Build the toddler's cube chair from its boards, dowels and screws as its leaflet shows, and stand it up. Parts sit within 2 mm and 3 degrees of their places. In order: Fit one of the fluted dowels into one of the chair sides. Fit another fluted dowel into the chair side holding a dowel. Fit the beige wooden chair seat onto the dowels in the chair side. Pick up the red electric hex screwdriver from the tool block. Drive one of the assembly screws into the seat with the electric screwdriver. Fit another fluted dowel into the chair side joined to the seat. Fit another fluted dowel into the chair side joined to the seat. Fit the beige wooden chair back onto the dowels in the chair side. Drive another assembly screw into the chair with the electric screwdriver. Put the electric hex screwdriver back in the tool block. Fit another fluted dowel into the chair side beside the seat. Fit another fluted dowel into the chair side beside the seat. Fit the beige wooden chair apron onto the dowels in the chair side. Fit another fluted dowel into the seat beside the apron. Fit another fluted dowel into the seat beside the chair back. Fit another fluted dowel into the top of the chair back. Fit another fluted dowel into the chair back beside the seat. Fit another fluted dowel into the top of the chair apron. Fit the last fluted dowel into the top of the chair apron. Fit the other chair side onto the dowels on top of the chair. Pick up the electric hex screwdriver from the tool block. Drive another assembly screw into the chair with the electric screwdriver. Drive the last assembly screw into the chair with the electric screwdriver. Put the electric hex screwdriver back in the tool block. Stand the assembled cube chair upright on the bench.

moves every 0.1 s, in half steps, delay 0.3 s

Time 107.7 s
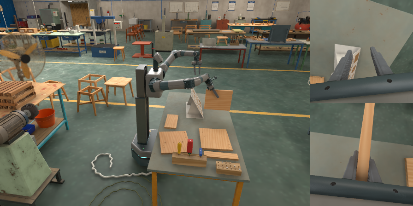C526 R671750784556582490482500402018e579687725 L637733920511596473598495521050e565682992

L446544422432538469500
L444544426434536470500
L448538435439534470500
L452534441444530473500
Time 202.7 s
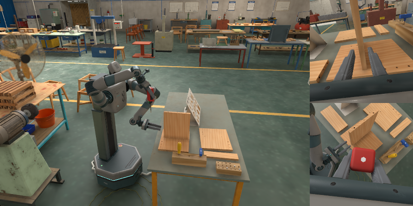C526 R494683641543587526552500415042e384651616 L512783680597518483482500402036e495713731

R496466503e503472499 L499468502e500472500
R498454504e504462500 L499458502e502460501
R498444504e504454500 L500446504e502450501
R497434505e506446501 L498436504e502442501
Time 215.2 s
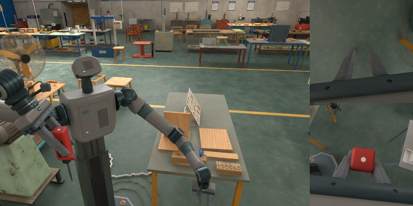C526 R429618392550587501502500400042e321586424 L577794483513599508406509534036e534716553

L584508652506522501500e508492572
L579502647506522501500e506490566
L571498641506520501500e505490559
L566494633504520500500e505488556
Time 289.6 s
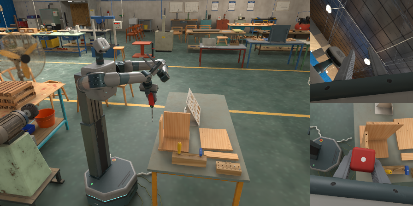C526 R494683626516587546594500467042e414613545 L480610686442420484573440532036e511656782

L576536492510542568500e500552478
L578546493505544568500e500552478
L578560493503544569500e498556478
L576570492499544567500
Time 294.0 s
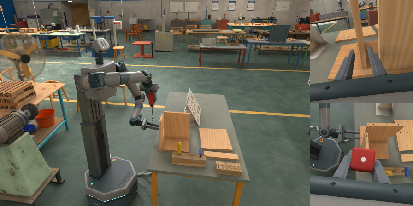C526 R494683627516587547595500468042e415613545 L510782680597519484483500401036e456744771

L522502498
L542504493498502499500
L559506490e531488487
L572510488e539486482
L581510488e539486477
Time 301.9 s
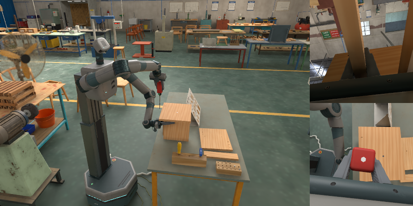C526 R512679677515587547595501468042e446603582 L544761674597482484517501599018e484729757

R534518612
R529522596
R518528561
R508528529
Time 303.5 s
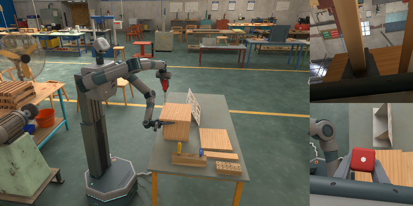C526 R523688711516587547595500468042e461610614 L544761674597482484517501599018e484729757

R496496498
hold
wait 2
R496500500
R497506501
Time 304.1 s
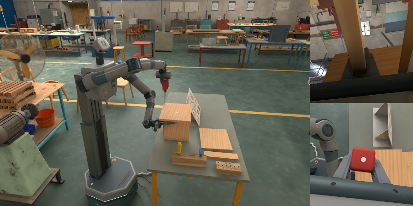C526 R523688711516587547595500468042e461610614 L544761674597482484517501599018e484729757

R497514501
R497518501
R497520501
R496522500
R495522497
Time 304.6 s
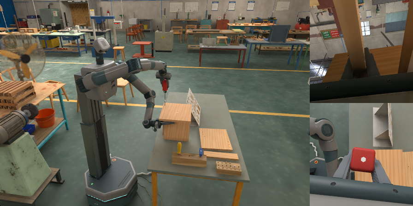C526 R524690711516587547595500468042e462611614 L544761674597482484517501599018e484729757

R495522497
R496518498
R496514500
R494512499
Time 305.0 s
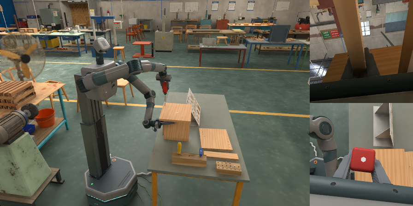C526 R524694712516587547595500468042e462613615 L544761674597482484517501599018e484729757

R496512500
R496514498
hold
R496516498
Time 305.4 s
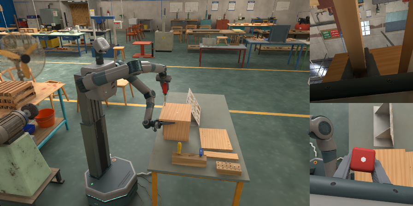C526 R523695711516587547595500468042e463614615 L543761674597481484517501599018e484729757

hold
R497516501
R497516501
R497516501
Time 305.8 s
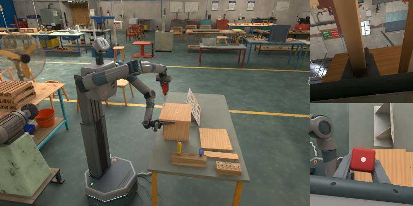C526 R523696711515587547595500469042e463614614 L543761674597481483517501599018e484729756

R498516499
R498516499
R498516499
R498516499
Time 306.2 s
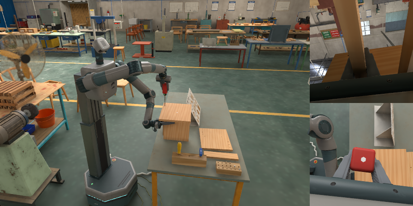C526 R523696711515587547595500469042e463615615 L543761674597481483517501599018e484729757

R498516499
R498516499
R498516499
R498516499
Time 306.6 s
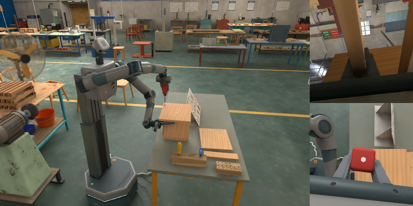C526 R523697711515587547595501469042e463615614 L543761674597481483517501599018e484729757

R498516499
R500516500
R500516500
R498516499
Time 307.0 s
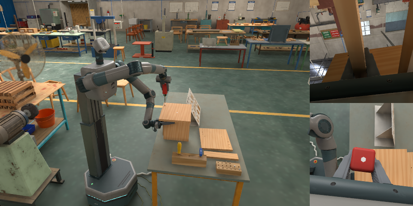C526 R523698711515587547595500470042e464616614 L543761674597481483517501599018e484729757

R498516499
R498516499
R498516499
R500516500
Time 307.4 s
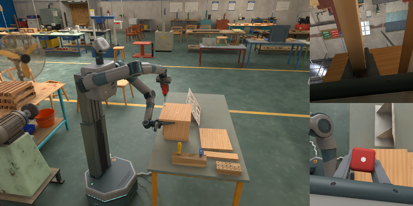C526 R523698712515587547595500470042e464616615 L543761674597481483517501599018e484729757

R500516500
R498516499
R498516499
R498516499
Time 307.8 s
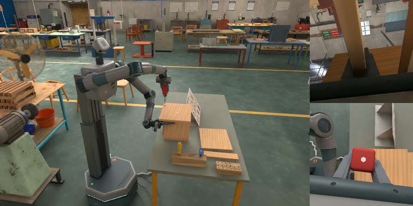C526 R523699712514587547595500470042e464616615 L543761674597481483517501599018e484729757

R498516499
R500516500
R500518500
hold
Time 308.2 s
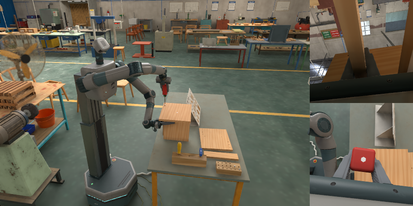C526 R523699712515587547595500470042e464617615 L543761674597481483517501599018e484729757

R498518499
hold
R498518499
hold
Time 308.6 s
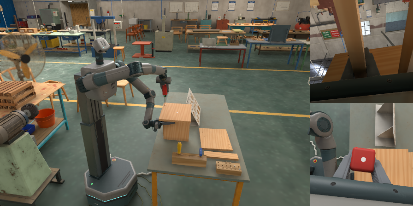C526 R523700712514587547596500470042e464617615 L543761674597481483517501599018e484729757

R500518500
R500518500
R500518500
R500518500
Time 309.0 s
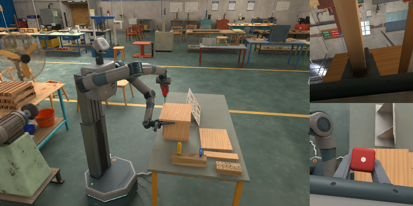C526 R523701712514587547596500471042e464617615 L543761674597481483517501599018e484729757

R500518500
R500520500
hold
R500520500
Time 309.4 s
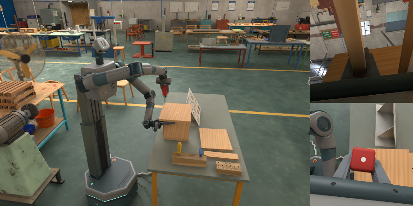C526 R523701712514587547596500471042e464618615 L543761674597481483517501599018e484729757

hold
R500520500
R500520500
hold
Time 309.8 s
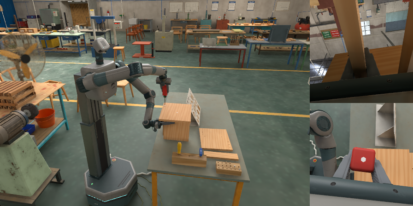C526 R523702712514587547596500471042e464618615 L543761674597481483517501599018e484729757

hold
hold
hold
hold
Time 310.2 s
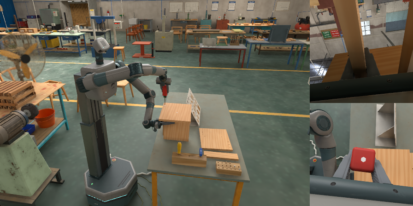C526 R523702712514587547596500471042e465618615 L543761674597481483517501599018e484729757

hold
hold
hold
hold
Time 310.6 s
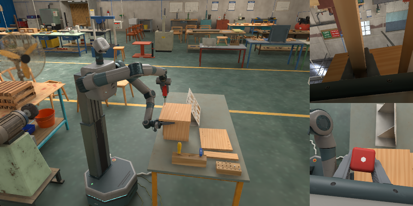C526 R523703712514587547596500472042e465619615 L543761674597481483517501599018e484729757

hold
hold
R499500497
R499486497
R499464497
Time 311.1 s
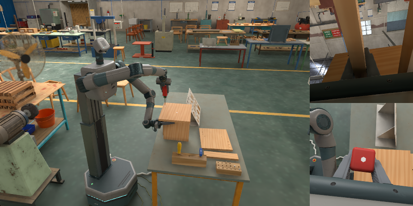C526 R523703712514587548596500472042e465619615 L543762674596481482519500598018e484729757

R497440492
R484426462
R467424429e471460431
R456450394
R454470379
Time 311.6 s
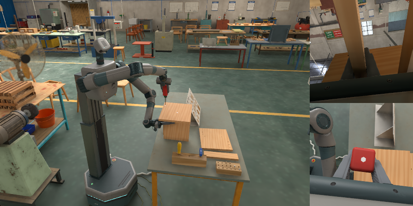C526 R524701712515587547596498471042e464617615 L544761674596482480520498598018e485728759

R454478375
R454482375
R453484374
R452484371
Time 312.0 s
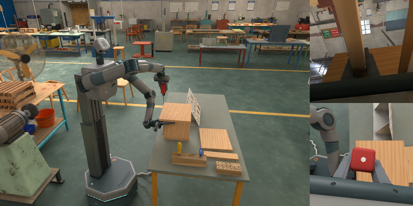C526 R519691697516587547595500467042e457609600 L544761674597480483517500598018e484729757

R452484371
R452482371
R453482374
R454482372
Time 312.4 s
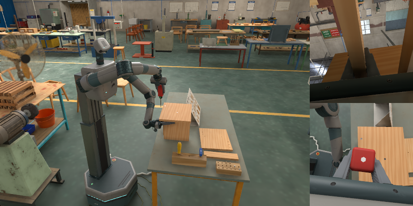C526 R512688676516587547595500468042e447606581 L544761674597480483517500599018e484729757

R453482374
R453484374 L496494500
R456484380 L496484500
R459486393 L496466500
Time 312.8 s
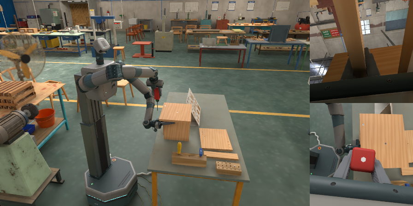C526 R504686654516587547595500468042e434607564 L544762674597480483517500599018e484729757

R466486417 L496436498497502501500e519476515
R473488443 L497406496494504499500e528466519
R483492471 L498394499478504495500e527470514
L498402504459502497500e514484507
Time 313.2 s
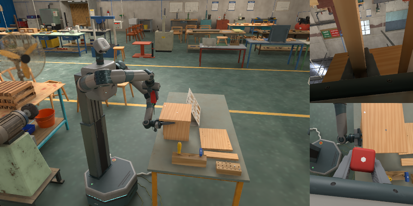C526 R497684634516587547595500468042e420610550 L544761674597481484517501599018e484729758

L500416504443500502500e504496497
R496496500 L500428504436500505500e498502495
L498438504436500505500e497504494
L498450504438500506500e493508492
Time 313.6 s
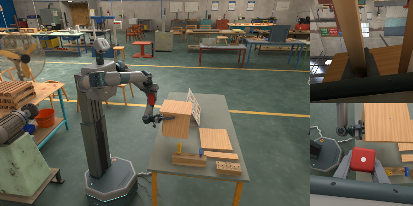C526 R495683626516587547595500468042e415611546 L543748674597483485518516597018e487725762

L496466503438500506500e489512490
L496482503438500506500e486516488
L496498503436500505500e482522486
L496514503437500508500
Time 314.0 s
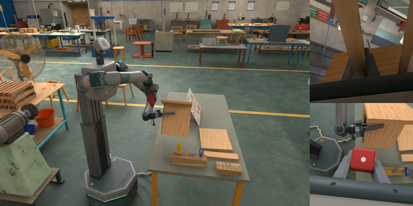C526 R495683626516587547595500468042e415611546 L544739675599486493514557581018e486726761

L496524503437500508500e474524489
L495530502437500508500e473524491
L495528502438500506500e473522491
L494526499437500508500e474522493
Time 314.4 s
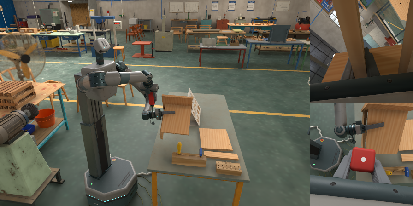C526 R495683626516587547595500468042e415611546 L544740675600492499508587549018e482731760

L495518502437500508500e476518499
L495510502435500507500e478516500
L495502502435500507500e478514502
L496496500434500506500
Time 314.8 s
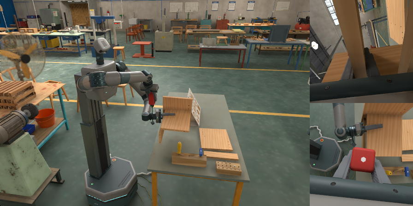C526 R495683626516587547595500468042e415611546 L544747675600500501500600509018e476735759

L494496499433500508500e481512506
L494498499433500508500
L494506499433498508500e478512507
L496516500433498508500
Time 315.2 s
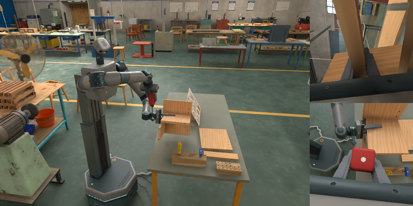C526 R495683626516587547595500468042e415611546 L544751676600508500492594468018e471738760

L495530497431498507500e469516507
L495542497431500507500e466516509
L493554496431500507500e463518510
L494560499430500509500e462518507
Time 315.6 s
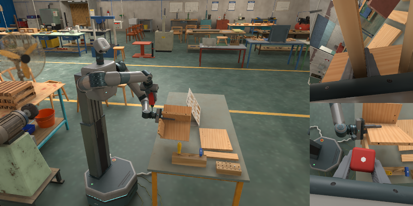C526 R495683626516587547595500468042e415611546 L544753675599515496486572432018e467741762

L492562498430498509500e463518506
L492560498434498511500e467516503
L492560498447500506500e471514496
L494566499464500504500e476514490
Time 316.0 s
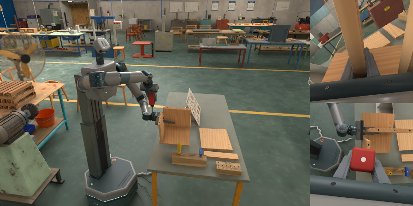C526 R495683626516587547595500468042e415611546 L544764674598518489483536408018e460744765

L493566501e482512482
L493558501e490510477
L494540499496500500500
L494522499
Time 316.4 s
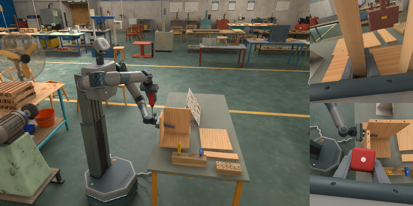C526 R495683626516587547595500468042e415611546 L544776674597519483482503402018e454746765

L494506499
hold
hold
hold
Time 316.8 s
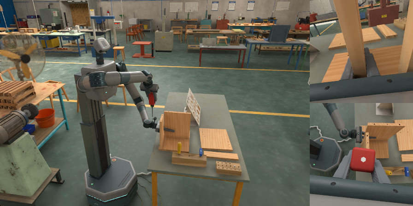C526 R495683626516587547595500468042e415611546 L544786674597520483483501402018e453748763

hold
hold
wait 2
L496502500500502500518
hold
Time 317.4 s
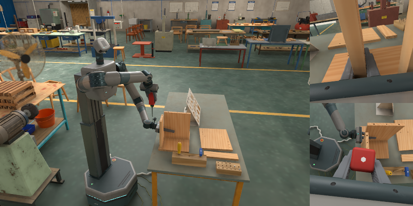C526 R495683626516587547595500468042e415611546 L544787674597519483483500401018e452748762

hold
hold
L496504503
L486500506
L467496508
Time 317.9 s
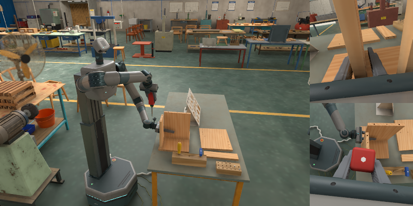C526 R494683626516587547595500468042e415611546 L544787674597518483482500402036e452748762

L435490513
L406488517e456510529
L383484521e445510537
L376486526501500498500e442508542
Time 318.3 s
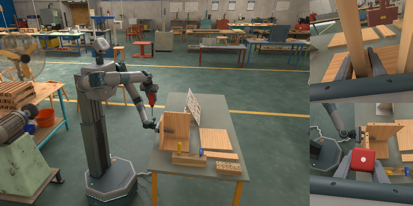C526 R495683626516587547595500468042e415612546 L542787674597519482482500402036e451748763

L389498540506508492500e449496559
L412512556515520485500e470480579
L451528576527534474500e505456604
L486532592535546467500e537438616
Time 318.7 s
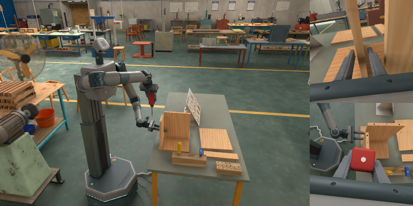C526 R494683626516587547595500468042e415612546 L524785677596519482482500402036e442750770

L511524600539552459500e558420618
L520506600540556458500
L522482592538556457500
L519460580535556455500
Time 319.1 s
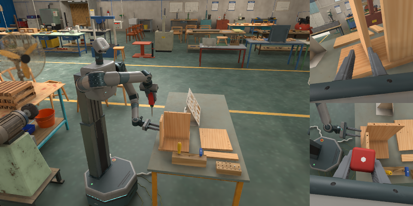C526 R494683626516587547595500468042e415612546 L514789688594511468467516407036e440744785

L512442565531556453500
L504428549528558449500
L494416533525558448500
L484410519520558448500
